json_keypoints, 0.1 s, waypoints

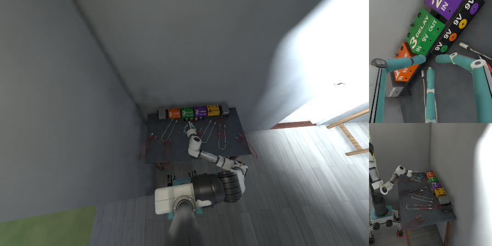R 568 -131 159, 85 3 -53, -53 -2 -85, 22, tips 0 -17 200, 15 9 200, -15 9 200. Base. Camera 39 -17 1188, 47 -7 -88, -15 -99 0
{"arm": {"points": [466.5, -133.8, 222.8, 579.2, -130.4, 176.8, 556.9, -131.1, 141.1], "thumb": [0.0, -17.3, 199.8], "index": [15.0, 9.1, 199.8], "middle": [-15.0, 9.1, 199.8]}, "base": [0.0, 0.0, 0.000]}

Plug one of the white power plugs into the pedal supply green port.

{"arm": {"points": [476.4, -135.3, 192.9, 589.2, -131.9, 146.9, 566.8, -132.5, 111.3], "thumb": [0.0, -17.4, 199.9], "index": [14.9, 9.1, 199.9], "middle": [-14.9, 9.1, 199.9]}, "base": [0.0, -1.2, 0.000]}
